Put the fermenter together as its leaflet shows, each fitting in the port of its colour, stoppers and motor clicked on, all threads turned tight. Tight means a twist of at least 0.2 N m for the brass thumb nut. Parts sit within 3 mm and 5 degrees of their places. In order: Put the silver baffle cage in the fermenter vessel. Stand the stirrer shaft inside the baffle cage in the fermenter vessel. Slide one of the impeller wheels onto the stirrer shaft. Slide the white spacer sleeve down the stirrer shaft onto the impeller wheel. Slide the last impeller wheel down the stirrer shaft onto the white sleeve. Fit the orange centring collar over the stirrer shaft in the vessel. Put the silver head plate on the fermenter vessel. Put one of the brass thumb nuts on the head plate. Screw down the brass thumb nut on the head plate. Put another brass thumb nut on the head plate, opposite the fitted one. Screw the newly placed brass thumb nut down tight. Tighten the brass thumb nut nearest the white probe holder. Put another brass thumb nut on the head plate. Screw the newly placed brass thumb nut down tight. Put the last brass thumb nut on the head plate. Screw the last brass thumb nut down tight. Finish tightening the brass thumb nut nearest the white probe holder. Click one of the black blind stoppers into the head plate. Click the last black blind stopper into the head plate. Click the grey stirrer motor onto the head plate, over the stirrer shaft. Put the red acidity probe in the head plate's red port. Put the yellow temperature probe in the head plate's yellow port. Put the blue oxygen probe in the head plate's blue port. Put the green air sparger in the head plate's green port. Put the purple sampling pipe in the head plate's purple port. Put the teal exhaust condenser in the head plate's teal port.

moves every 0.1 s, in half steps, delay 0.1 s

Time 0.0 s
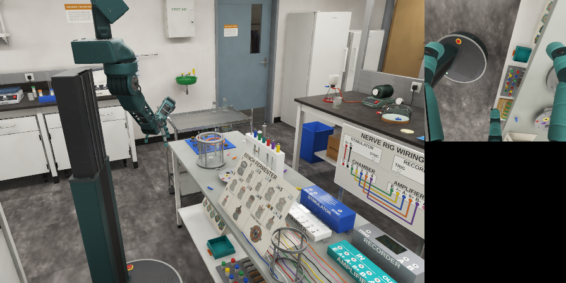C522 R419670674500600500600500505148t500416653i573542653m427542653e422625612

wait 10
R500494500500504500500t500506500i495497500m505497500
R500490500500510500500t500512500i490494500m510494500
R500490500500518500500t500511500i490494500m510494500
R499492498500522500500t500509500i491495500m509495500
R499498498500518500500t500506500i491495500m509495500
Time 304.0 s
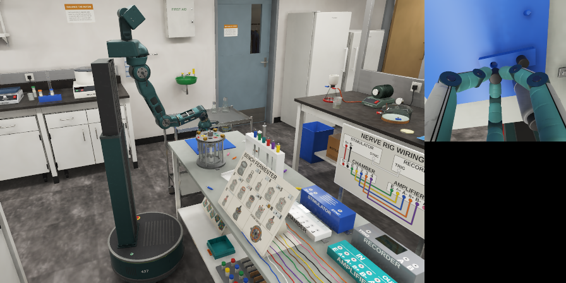C522 R486697749500600500465501406012t500486652i513507652m488507651e422649701

R507418446500512500500t500527482i465480470m533481472
R509416438499514503500t500530479i463478465m536479468
R510416438499516503500t500531478i461478463m537479466
R509418436498518501500
R510422431498518501500
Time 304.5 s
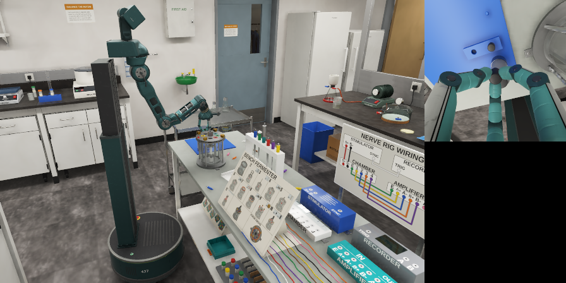C522 R488675733501600501453501412012t500486651i513507652m488507651e424648697

R511424426498520501500
R512428423498522501500
R514436418498524501500
R514442412499526503500
R514452407499526503500
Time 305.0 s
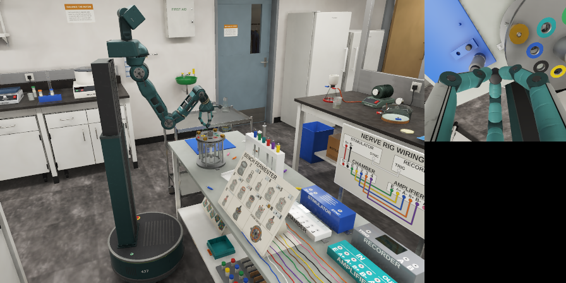C522 R491657712500600501435501424012t500486651i513507652m488507651e432646692

R515462405498528501500
R515474400498530501500
R515484400500530500500t500529480i463478466m535480469
R515498405500528500500i463478465m536480468
R513512414498524501500t500531478i461477462m537479466
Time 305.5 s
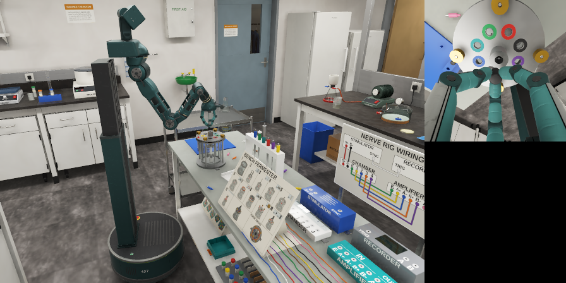C522 R495651686500600501418501443012t500486651i513507652m488507651e437643681

R509524440498516501500t500529480i463478466m535480469
R505534469497508499500t500524485i469481474m530484477
R501538488497504499500t500522486i470482476m528485479
R499536498
R499522503i470482476
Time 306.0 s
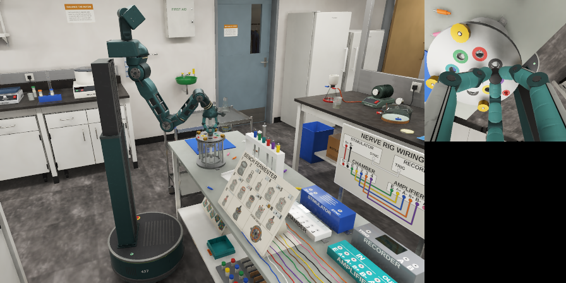C522 R496660677500600500413500450012t500486651i513507652m488507651e432645679

hold
R500500500
hold
R500500500
R500506500499500498500
R500514500
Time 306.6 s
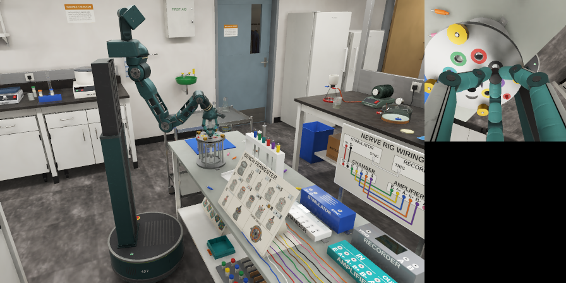C522 R496661677500600500413500450012t500486651i513507652m488507651e431646679

R498518501
R500518500
R500518500
R500518500t500524485i468481474m529484478
R501520502t500523487i470482476m528485480
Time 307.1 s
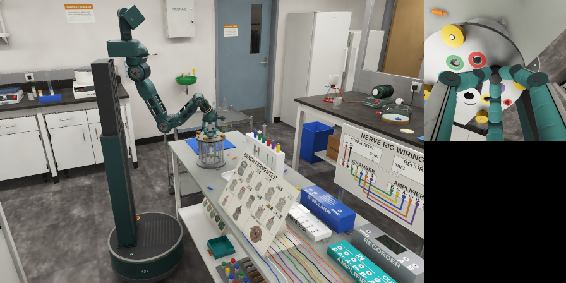C522 R496665677501600499413500450012t500486651i513507652m488507651e428647680

R500524500t500524486i469481474m530484478
R500530500t500527483i465479470m533482474
R503534501t500530479i463479466m536479467
R503532501t500531478i462478464m537478465
hold
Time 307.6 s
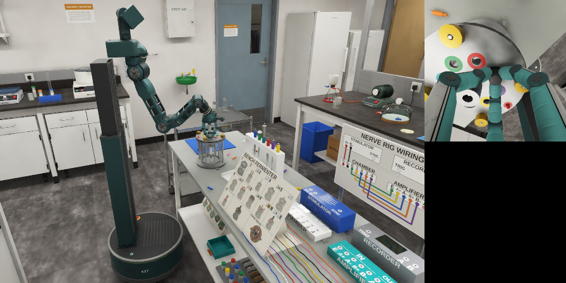C522 R496666677503600499413502450011t500486651i513507651m488507651e428647680

Ri462478465
hold
R502522499
R502512499
R503504501
R503496501
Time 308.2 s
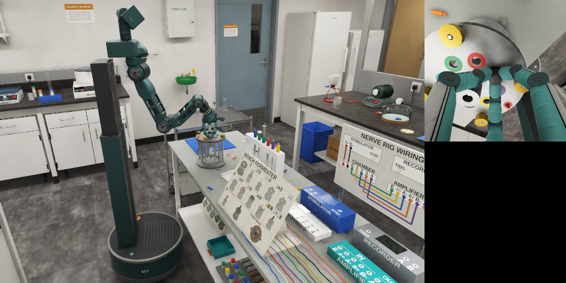C522 R496666678501600499413501450011t500486651i513507651m488507651e428648680

R502492499
R503490501
hold
R503490501499500498500
hold
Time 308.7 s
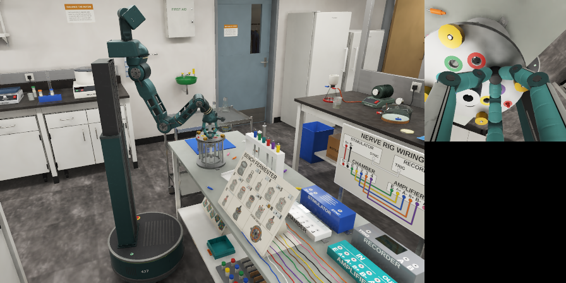C522 R496666677500600499413500450012t500486651i513507652m488507651e429647680

hold
hold
R498500501500500500500
hold
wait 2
R500500500500500500500
